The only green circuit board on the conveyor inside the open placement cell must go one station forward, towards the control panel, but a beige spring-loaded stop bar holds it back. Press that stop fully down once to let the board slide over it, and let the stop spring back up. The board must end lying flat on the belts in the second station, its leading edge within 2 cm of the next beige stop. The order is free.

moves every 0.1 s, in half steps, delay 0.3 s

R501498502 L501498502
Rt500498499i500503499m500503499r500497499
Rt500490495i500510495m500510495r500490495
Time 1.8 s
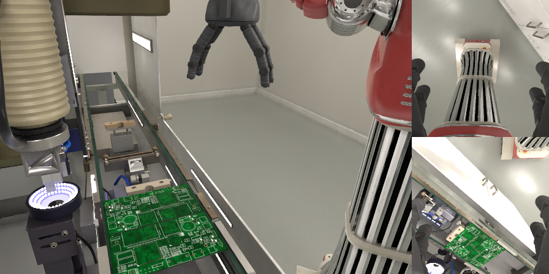C524 R512529392500600500592500461126t518426647i518574647m482574647r482426647e512465474 L600519333500600500408500539126t518574647i518426647m482426647r482574647e678472310

Rt500481488i500520489m500520489r500480489
Rt500475482i500524484m500524484r500476484
Rt500482485i500520486m500520486r500480486
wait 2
Ri500502498m500502498r500498498
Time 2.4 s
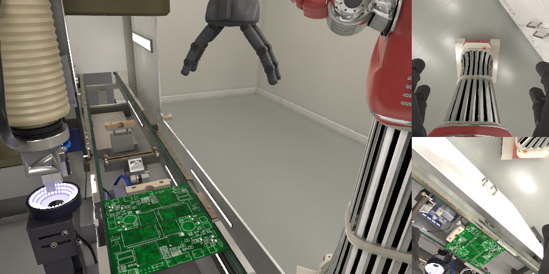C524 R512529392500600500592500461126t518404633i518594635m482594635r482406635e512465474 L600519333500600500408500539126t518574647i518426647m482426647r482574647e678472310

hold
R496500497497504502500t500504503i500496502m500496502r500504502
R487504493494510506500t500503503i500495504m500495504r500505504
R480510488490518510500t500510507i500485510m500485510r500515510
R475516484485524515500t500501500i500499501m500499501r500501501
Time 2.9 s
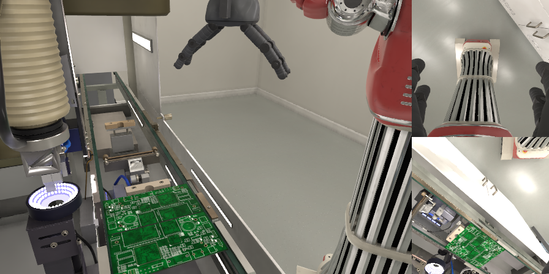C524 R512529392500600500592500461126t518399627i518602629m482602629r482398629e512465475 L600519333500600500408500539126t518574647i518426647m482426647r482574647e678472310

R473518481485528518500t500499499i500502498m500502498r500498498
R473516481483528519500
R475516480482528517500
R477518479482528517500i500501499r500499499
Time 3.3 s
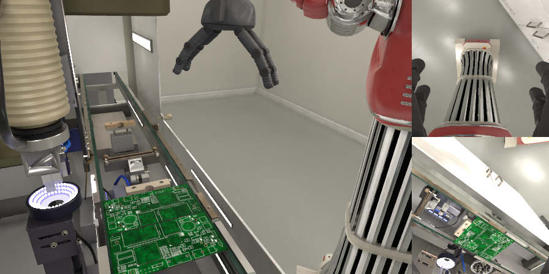C524 R508532389492599493586503449126t518405631i518593635m482593635r482407635e513465475 L600519333500600500408500539126t518574647i518426647m482426647r482574647e678472310

R477518479484530516500
R478518478484530516500
R479518475483530519500
R481520474483528519500
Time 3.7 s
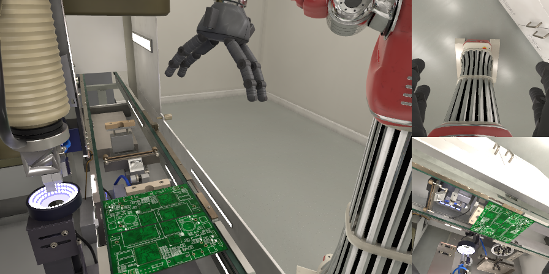C524 R502536384477596484573506432126t518402630i518597632m482597632r482403632e513464474 L600519333500600500408500539126t518574647i518426647m482426647r482574647e678472310

R483520473485524515500e471544477
R485518477488520511500e463584484
R485514481490518510500e458632491
R487514480490516510500e462668482
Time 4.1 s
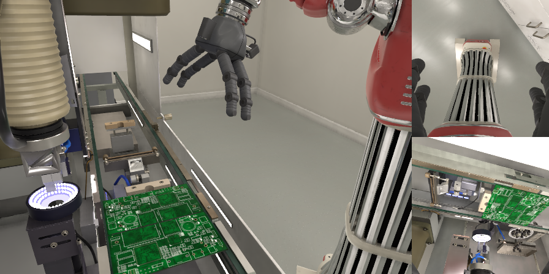C524 R497541379462590480557505418126t518402630i518597632m482597632r482403632e509468469 L600519333500600500408500539126t518574647i518426647m482426647r482574647e678472310

R487516473490514510500
R488522466491514509500e486660450
R487524464493514508500e496634447
R489526456493512508500e502608442
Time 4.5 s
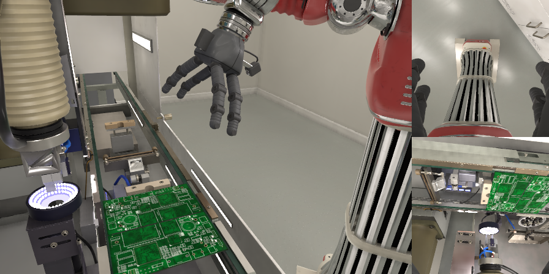C524 R494544374454586478546502411126t518402630i518597632m482597632r482403632e501498466 L600519333500600500408500539126t518574647i518426647m482426647r482574647e678471310

R488536438e506596425
R492546420
R497552405
R504546413
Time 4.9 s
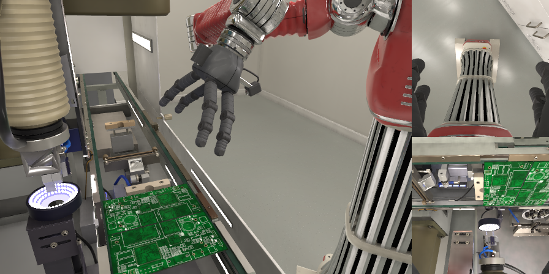C524 R491550366447582478538500407126t518402630i518597632m482597632r482403632e502522453 L600519333500600500408500539126t518574647i518426647m482426647r482574647e678472310

R510538428
R510522453
R507510476
hold
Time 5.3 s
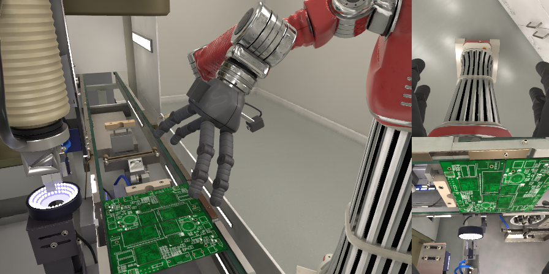C524 R491560347447582479537500407126t518402630i518597632m482597632r482403632e505537435 L600520333500600500408500539126t518574647i518426647m482426647r482574647e678472310

hold
hold
hold
hold
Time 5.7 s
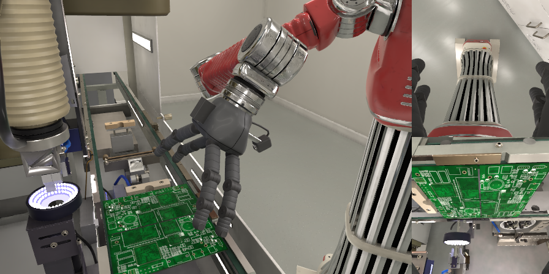C524 R492562342447582479538500407126t518402630i518597632m482597632r482403632e507539432 L600519333500600500408500539126t518574647i518426647m482426647r482574647e678472310

R499496503
R500496504
hold
hold
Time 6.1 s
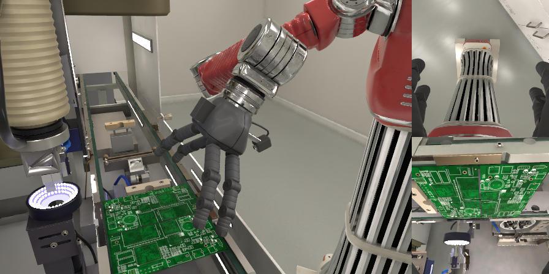C524 R492562343447582478538500407126t518402630i518597632m482597632r482403632e506539432 L600519333500600500408500539126t518574647i518426647m482426647r482574647e678472310

hold
Re507510496
R500496500e516528491
Re524542486
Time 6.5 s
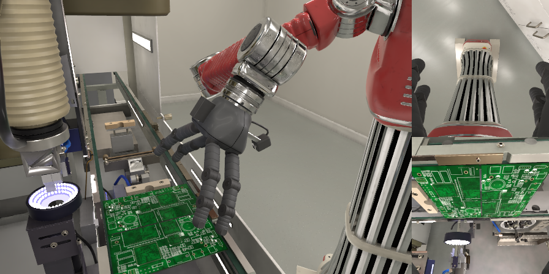C524 R492562343447582478538500407126t518402630i518597632m482597632r482403632e506538432 L600519333500600500408500539126t518574647i518426647m482426647r482574647e678472310

Re529548486
Re529544486
hold
hold
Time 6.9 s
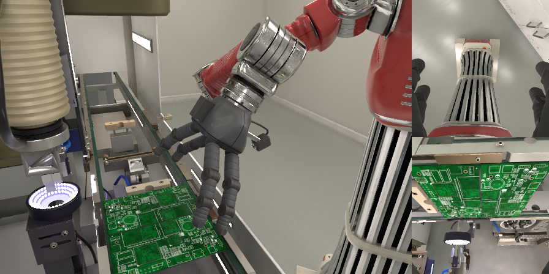C524 R492562343447582478538500407126t518402630i518597632m482597632r482403632e511546430 L600520333500600500408500539126t518574647i518426647m482426647r482574647e678472310

hold
R465510487
R431526475
R427538472
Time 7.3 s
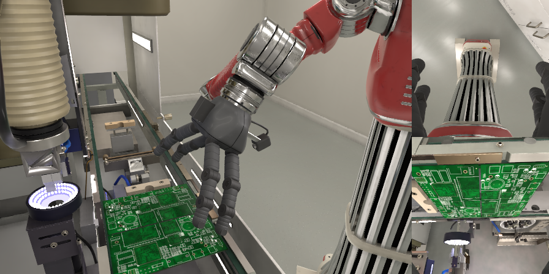C524 R492562343447582478538500407126t518402630i518597632m482597632r482403632e513549429 L600519333500600500408500539126t518574647i518426647m482426647r482574647e678472310

R445542480
R474536490498498501500
R490530499
R498524501496500500500
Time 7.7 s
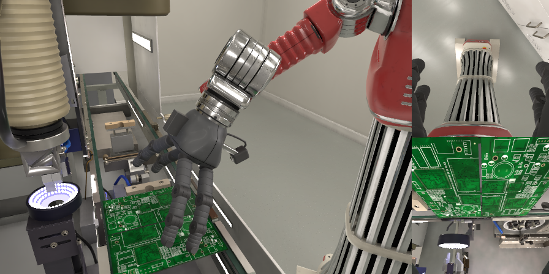C524 R480568338447582479537500407126t518402630i518597632m482597632r482403632e513548427 L600520333500600500408500539126t518574647i518426647m482426647r482574647e678472310

R501522502492500498500t500501501
R501520502t501502502
R499518503492500498500t502503503
R499514503494500497500t502504503
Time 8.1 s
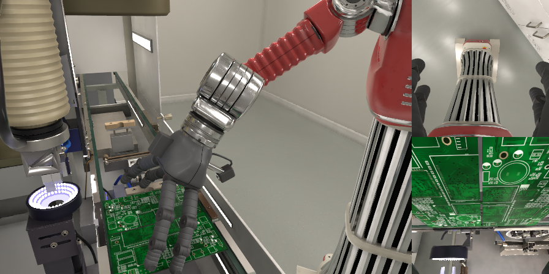C524 R478574337447582478538499407126t518401628i518597632m482597632r482403632e514550429 L600519333500600500408500539126t518574647i518426647m482426647r482574647e678472310

Rt503505504
hold
Rt504506505
Rt503504504m500498501r500501501
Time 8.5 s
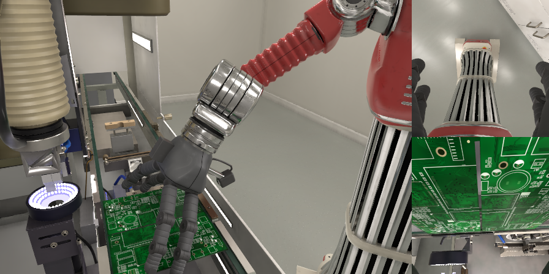C524 R478575337447582477538498407126t516400628i518597632m482597632r482403632e514550429 L601519333500600500408500539126t518574647i518426647m482426647r482574647e678472310

R498506508495500498500t502502502i500498501r500502501
R494502517498500501500t502506504i500492505m500492505r500508505
R488498527501500502500
R485496538503500501500t501505503i500492505m500493504r500507504
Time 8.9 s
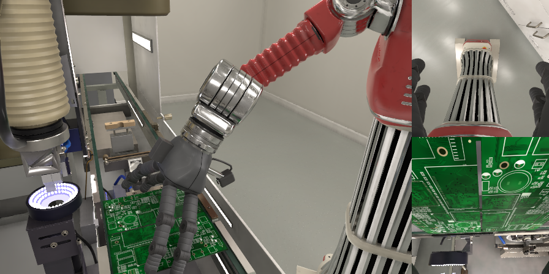C524 R478575337447582477538499407126t517401628i518597632m482596632r482403632e514550429 L601519333500600500408500539126t518574647i518426647m482426647r482574647e678472310

R478496556503500501500t501500501i500502499m500504497r500496497
R475496569m500506496
R470494581501500502500t501500502i500502499
R469494584503500501500
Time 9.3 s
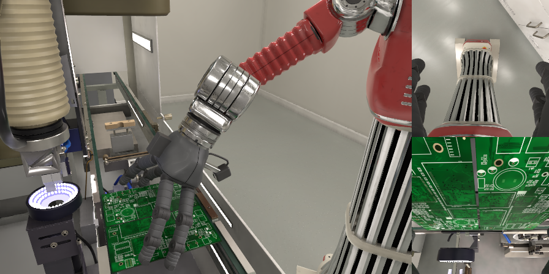C524 R475575343446582480538502407126t518405631i518594633m482589637r482411637e512548435 L600519333500600500408500539126t518574647i518426647m482426647r482574647e678472310

R470494581504500503500
R472494573504500503500t500501500i500499500
R475494562i500498501
R478496556
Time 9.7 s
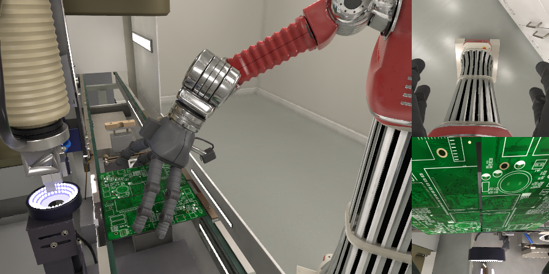C524 R469574359446582481538504407126t519404632i518598632m482595633r482406633e509542452 L600519333500600500408500539126t518574647i518426647m482426647r482574647e678472310

R483498544
R487498535
R490498524499500498500t499501500
R494500517496500497500
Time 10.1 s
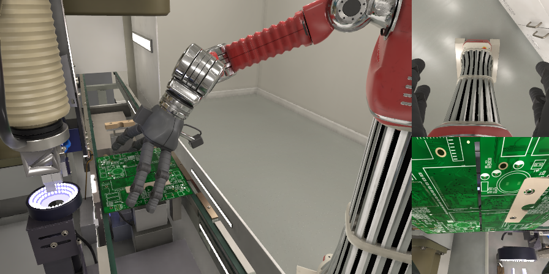C524 R464573371445581482538505408126t519404631i518596632m482595633r482406633e508535463 L600519333500600500408500539126t518574647i518426647m482426647r482574647e678472310

R496498514491500496500
R496496514485500494500t500501501
R496496514485500494500
R494498515488502495500i500499500
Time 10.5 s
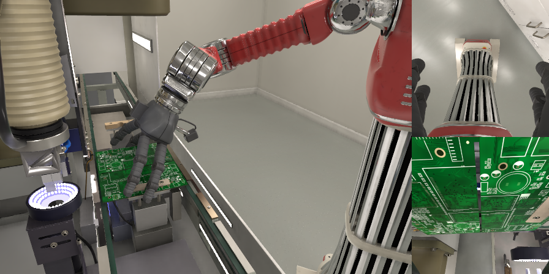C524 R462573375446582480538503407126t518404631i518596632m482595633r482406633e510534468 L600519333500600500408500539126t518574647i518426647m482426647r482574647e678472310

R494498515492500498500
R494500517i500501500
R494502517500500500500
R495508516505502502500
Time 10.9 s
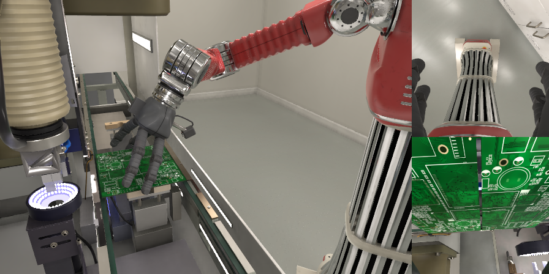C524 R461573378449582473537492408126t518405632i518595633m482595633r482406633e513538473 L600519333500600500408500539126t518574647i518426647m482426647r482574647e678472310

R495508516506500503500t500499500
R494508517509500504500i500496502
R493508520i500495503
R492506523i500494504
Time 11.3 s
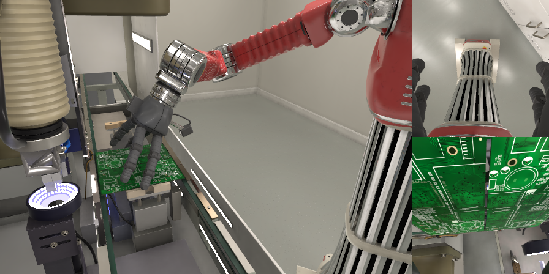C524 R460574381449582473537493407126t518405632i518600630m482595633r482406633e515538474 L600519333500600500408500539126t518574647i518426647m482426647r482574647e678472310

R491504525505500502500i500494503
R490502524508500502500
R491500521509500504500i500493504
R495500519512500505500e494484506
